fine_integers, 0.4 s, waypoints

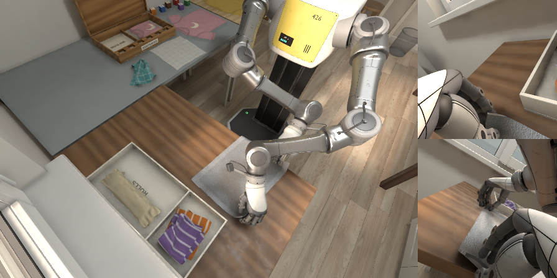R 541 242 23, 32 10 -94, 94 -12 31, 14, tips 16 35 134, 24 66 135, 6 66 135, -11 66 131. L 827 244 22, 22 -5 -97, -57 -81 -9, 13, tips 16 -36 134, 25 -65 136, 7 -65 135, -12 -66 132. Base. Camera 1077 235 774, -46 -32 -83, -63 77 6
54122,24216,2337,22020,19809,4709,1448,1601,3515,13422,2445,6577,13502,637,6588,13507,-1123,6640,13133,82666,24446,2247,-29533,9511,-3523,1299,1618,-3616,13412,2502,-6537,13561,689,-6531,13531,-1153,-6571,13151,0,0,0

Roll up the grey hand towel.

53699,24869,2460,22020,19809,4710,2281,1481,2995,13427,2445,7109,13503,639,7119,13508,-1125,7174,13134,83167,25175,2319,-29531,9505,-3522,2124,1490,-3055,13432,2494,-6979,13548,664,-7005,13530,-1129,-7046,13151,-1,-1,1
